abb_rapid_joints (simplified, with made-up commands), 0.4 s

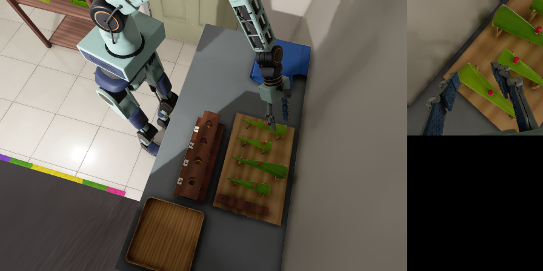R joints -21 49 -8 95 114 -19 102, 692 71 142, 54 -25 -80, -41 -91 0, 62. Torso joints 442. Base. Camera 578 -415 950, -14 32 -94, 87 49 4
MoveAbsJ [-21.1,49.0,-8.0,94.7,114.3,-19.0,101.7], v10, fine, tool0;
g_MoveTo 61.7;
Set_torso [441.8];
Set_base [0.0,0.0,0.0];

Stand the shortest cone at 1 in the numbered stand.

MoveAbsJ [6.8,49.5,19.7,89.6,127.4,-26.4,58.3], v300, fine, tool0;
Set_base [-0.2,-0.2,0.0];
